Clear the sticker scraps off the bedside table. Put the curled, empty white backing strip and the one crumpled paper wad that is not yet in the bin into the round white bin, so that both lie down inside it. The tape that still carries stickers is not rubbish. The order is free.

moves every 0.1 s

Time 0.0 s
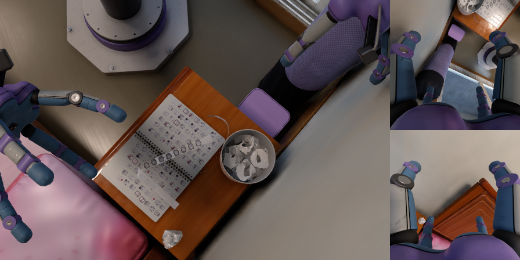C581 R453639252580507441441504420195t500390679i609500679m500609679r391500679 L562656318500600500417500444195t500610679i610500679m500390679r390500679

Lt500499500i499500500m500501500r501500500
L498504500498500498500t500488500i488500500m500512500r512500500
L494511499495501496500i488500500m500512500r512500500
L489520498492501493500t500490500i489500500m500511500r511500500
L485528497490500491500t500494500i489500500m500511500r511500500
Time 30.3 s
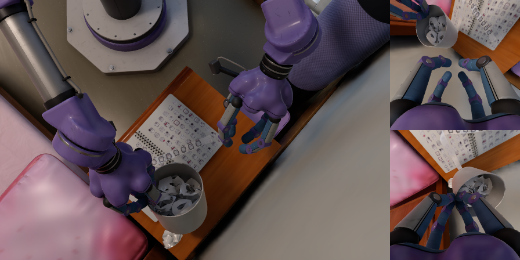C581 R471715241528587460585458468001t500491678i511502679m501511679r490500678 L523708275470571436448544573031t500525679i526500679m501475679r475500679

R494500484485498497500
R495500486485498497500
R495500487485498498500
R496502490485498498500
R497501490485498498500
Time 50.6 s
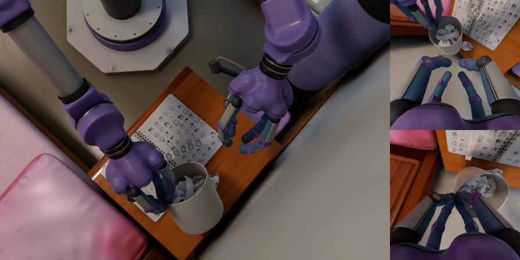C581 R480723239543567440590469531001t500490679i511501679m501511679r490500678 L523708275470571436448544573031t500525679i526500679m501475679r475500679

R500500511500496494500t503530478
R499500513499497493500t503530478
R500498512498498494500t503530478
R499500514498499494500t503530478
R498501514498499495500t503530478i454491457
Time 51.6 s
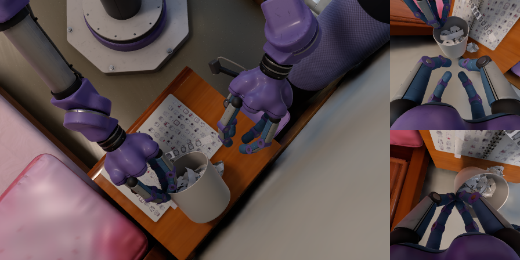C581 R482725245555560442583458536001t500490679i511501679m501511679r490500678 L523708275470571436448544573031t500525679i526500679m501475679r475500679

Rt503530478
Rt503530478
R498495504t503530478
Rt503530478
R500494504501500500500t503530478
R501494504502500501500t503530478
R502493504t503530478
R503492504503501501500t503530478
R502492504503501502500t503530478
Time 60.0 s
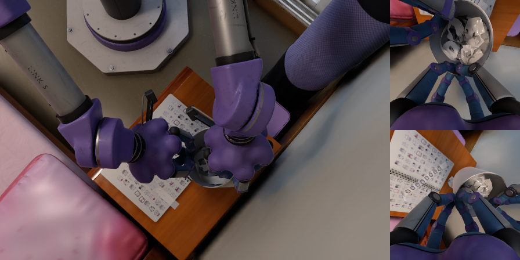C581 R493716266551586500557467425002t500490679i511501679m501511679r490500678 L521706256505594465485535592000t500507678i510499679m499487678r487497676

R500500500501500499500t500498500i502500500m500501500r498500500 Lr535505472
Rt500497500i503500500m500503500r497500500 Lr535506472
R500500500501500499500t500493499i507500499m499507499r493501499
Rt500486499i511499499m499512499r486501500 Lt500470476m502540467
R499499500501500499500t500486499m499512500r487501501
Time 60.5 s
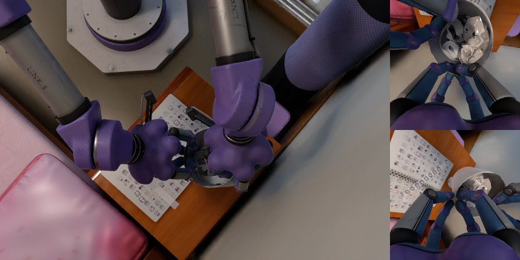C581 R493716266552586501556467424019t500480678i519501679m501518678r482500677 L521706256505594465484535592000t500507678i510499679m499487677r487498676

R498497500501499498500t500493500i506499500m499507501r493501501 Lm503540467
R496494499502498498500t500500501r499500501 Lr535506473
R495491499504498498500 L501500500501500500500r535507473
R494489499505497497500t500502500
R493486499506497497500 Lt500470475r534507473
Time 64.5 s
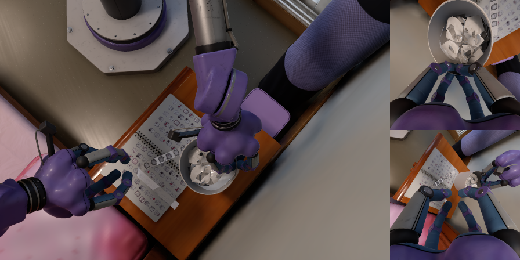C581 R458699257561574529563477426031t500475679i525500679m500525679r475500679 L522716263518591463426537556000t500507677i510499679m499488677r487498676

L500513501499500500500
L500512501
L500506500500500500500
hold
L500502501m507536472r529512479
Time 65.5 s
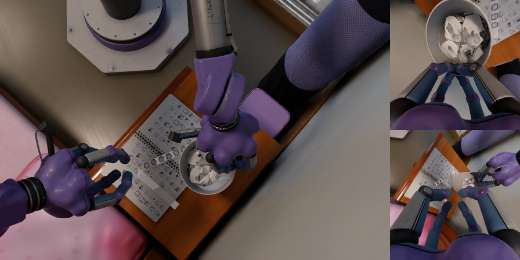C581 R458699257561574529563477426031t500475679i525500679m500525679r475500679 L522721264519591463426538555000t500507677i510499678m498487678r487499676

L513501509502500501500
L517500511502500502500
L519500513502500502500
L521500513502500502500
L521500513502500502500
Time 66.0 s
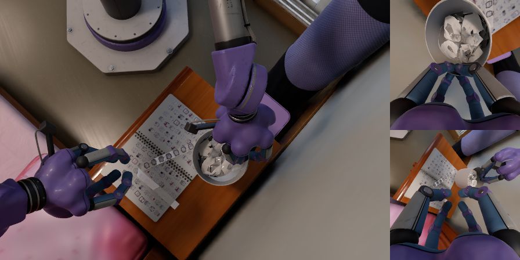C581 R458699257561573529563477426031t500475679i525500679m500525679r475500679 L531721269516593466424534556000t500507677i509499678m498487678r487499676

L520500514502499502500
L519501516502498504500m508535473r527513481
L519502517501497506500
L520504521500496508500
L518505524499494510500
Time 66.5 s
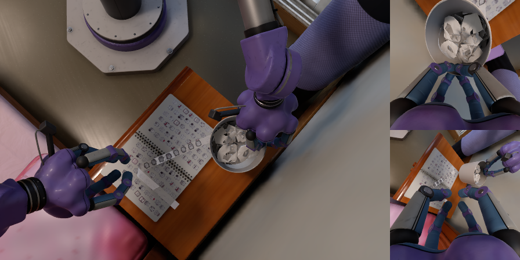C581 R458699257561573529563477426031t500475679i525500679m500525679r475500679 L540721278509594468419526553000t500507677i509499678m498487678r487499676

L515505524499494511500
L509505523500494510500
L500504522500495507500
L492503522500495504500t500466470m509535473
L488502522500495503500
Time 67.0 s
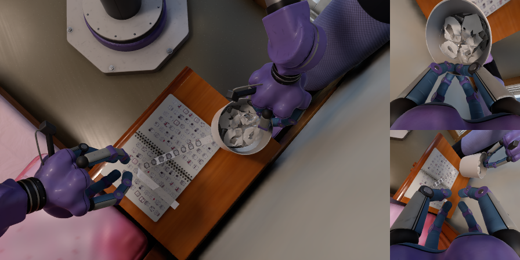C581 R458699257561573529563477426031t500475679i525500679m500525679r475500679 L543724290498594467411514544000t500507677i509499678m498487678r487499676

L486502520500495502500
L485502519500496502500t500465470r526514482
L485501518499496502500
L489501514500497502500
L493500508500498501500
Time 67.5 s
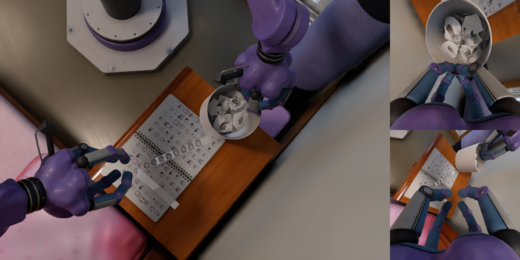C581 R458699257561573530563477426031t500475679i525500679m500525679r475500679 L535724300498594466408511537000t500507677i509499678m498487678r486499676

L494496499499497500500
L494491494498495499500
L498483489497491498500t499465469m510534473
L505479485496487497500
L510485476495484496500
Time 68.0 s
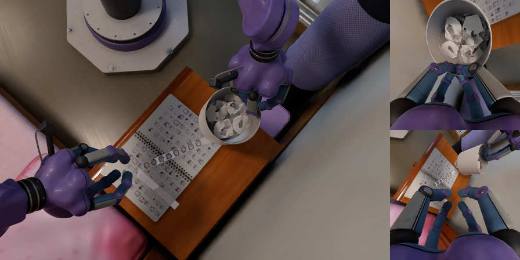C581 R458699257561574529563477426031t500475679i525500679m500525679r475500679 L535718297505592462404515524000t500507677i510499678m498487678r486499676

L514494468495483495500r525514483
L515499465494483495500
L514502468494484495500
L510513477496490497500
L507523486498496498500
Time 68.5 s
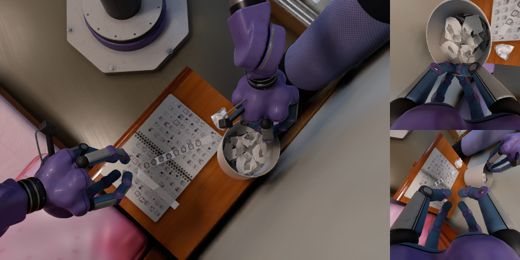C581 R458699257561574529563477426031t500475679i525500679m500525679r475500679 L542719281523588458403523496000t500507677i510499678m498487678r486499676

L503524495
L501518499
L500510501500500500500m511534474
hold
hold
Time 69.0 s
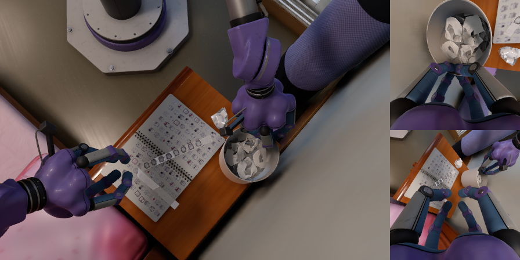C581 R458699257561574529563477426031t500475679i525500679m500525679r475500679 L543726279524588458403524495000t500507677i510499678m499487678r486499676

hold
L500505499501500500500t499464468r524515484
L500509499502500499500
L500512498503500498500
L500513499503500497500
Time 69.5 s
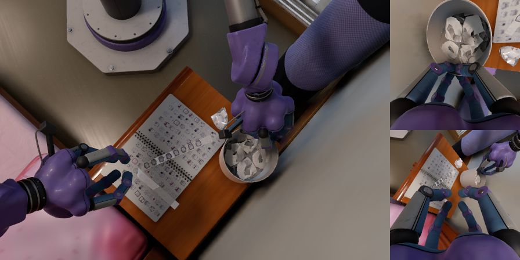C581 R458699257561574529563477426031t500475679i525500679m500525679r475500679 L543730279525588461404526496000t500507677i510499678m499487678r486499677

L500512498503500497500
L499510499t499472477i466501473m504527481r519507488
L499505499501500499500t500490494i487500493m504510495r507504497
L500502501501500500500t500501500i501500500m500499500r499500500
Lt500503500i503500500m500497500r497500500
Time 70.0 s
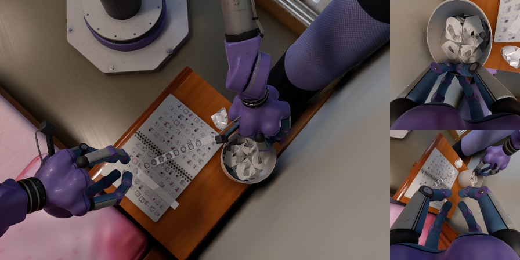C581 R458699257561574529563477426031t500475679i525500679m500525679r475500679 L543734279528589463404529496004t500509678i511499679m498486678r485498677

Lt500504499i504499499m501496499r495501499
L500500500t500517501i513500500m502486500r485501501
Lt500518500i512501500m502484500r483502502
Lt500511500m501492501r492501502
Lt500503500m501499501r502501501
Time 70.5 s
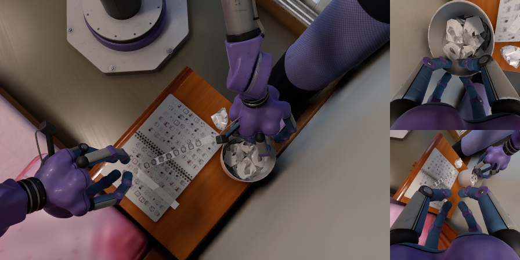C581 R458699257561574529563477426031t500475679i525500679m500525679r475500679 L543734279528589464404529496036t500527678i524500679m500472678r470500678

Lt500500501m500503501
Lt500499501
Lm500501500r501500500
Lt500499500
Lt500499500
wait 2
L500499500
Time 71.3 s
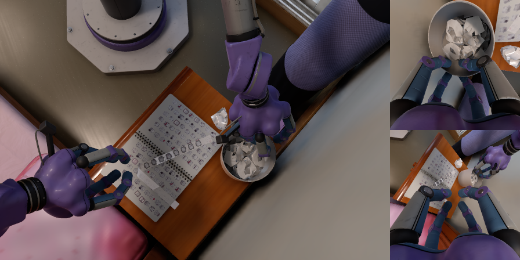C581 R458699257561574529563477426031t500475679i525500679m500525679r475500679 L543734279528589464404529497032t500526679i525500679m500474679r474500679

L500498500
L500497500
L500497500
L500497501
hold
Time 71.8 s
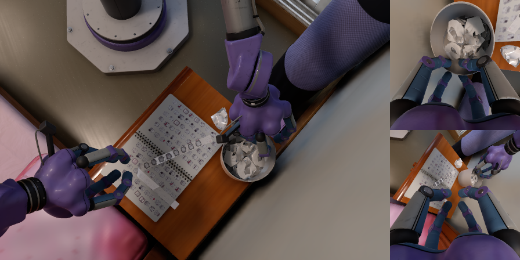C581 R458699257561573529563477426031t500475679i525500679m500525679r475500679 L543732279528589464404529496032t500526679i525500679m500474679r474500679

hold
hold
L500494500
L499486500
L498476501
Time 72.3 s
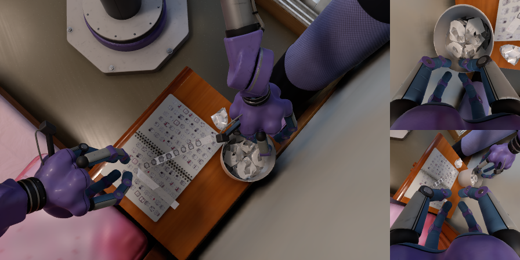C581 R458699257561573530563477426031t500475679i525500679m500525679r475500679 L543728279528589464404529497032t500526679i525500679m500474679r474500679

L497469502t500504500i504500500m500496500r496500500
L490471509499497502500t500515500i516500500m500485500r485500500
L482479516497493505500t500521500i522500500m500479500r479500500
L476491521495490508500
L475498520494488510500
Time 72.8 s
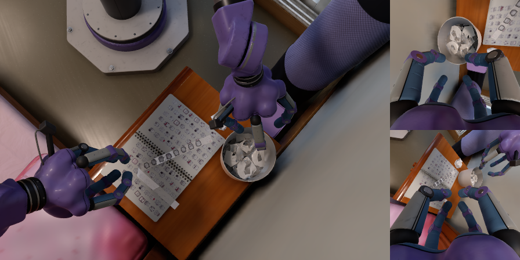C581 R458699257561573530563477426031t500475679i525500679m500525679r475500679 L535718286524589462403520485072t500547679i546500679m500455679r455500679

L479502518495488510500
L485502513495491509500i501500500
L488502511496493508500
L488502511496494507500
L487502510496494507500
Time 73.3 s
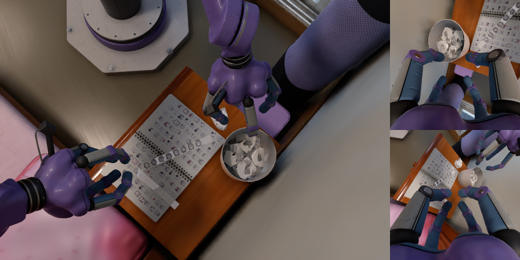C581 R458699257561573530563477426031t500475679i525500679m500525679r475500679 L527718292517589457405503470075t500548679i548500679m500453679r453500679

L487502510497494508500
L488502510497494508500
L488502511496494508500
L485507514495492510500
L481512517495490512500
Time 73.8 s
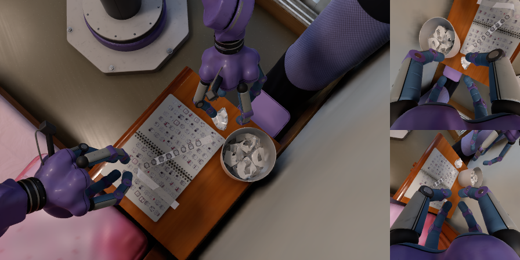C581 R458699257561573530563477426031t500475679i525500679m500525679r475500679 L519720298509587452411486458075t500548679i548500679m500453679r453500679

L482519515495487512500
L486526512495485510500
L492531507495484509500
L496532503495484507500
L499530501495485506500
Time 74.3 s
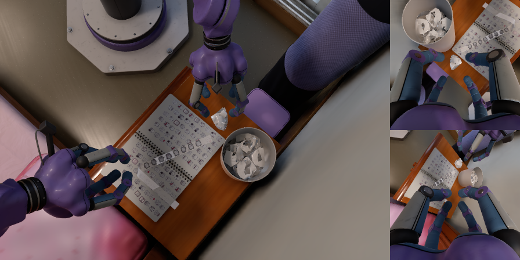C581 R458699257561574529563477426031t500475679i525500679m500525679r475500679 L514735302508584447429467437075t500548679i548500679m500453679r453500679

L499528501495486506500
L500521500496489505500
L500513500498493503500
L500506500
hold
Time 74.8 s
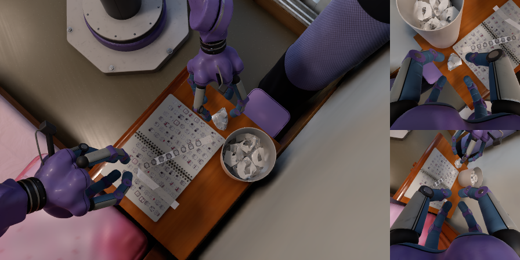C581 R458699257561574529563477426031t500475679i525500679m500525679r475500679 L514743302511582444441460430075t500548679i548500679m500453679r453500679

L500500500500500500500
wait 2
L501504498t500498499i497500499m500502499r502500499
L501508496t500495498i493500498m500507498r507500498
L502513493t500498500i498500500m500502500r502500500
L502517491t500497500i495500499m500505499r505500499
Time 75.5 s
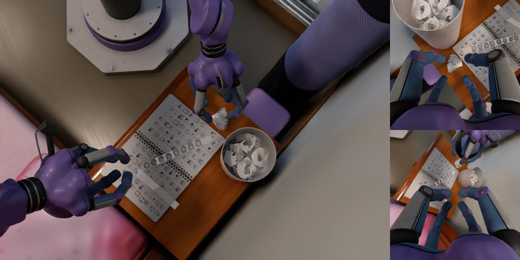C581 R458699257561574529563477426031t500475679i525500679m500525679r475500679 L514746301511582444441460430068t500544678i543500678m500457678r457500678

L502519490499500500500t500503501i502500501m500498501r498500501
L502518490t500502501
L501514492i503500501m500497501
L501510494t500496501i496500501m500504501r503500501
L500506497t500495500m500504500
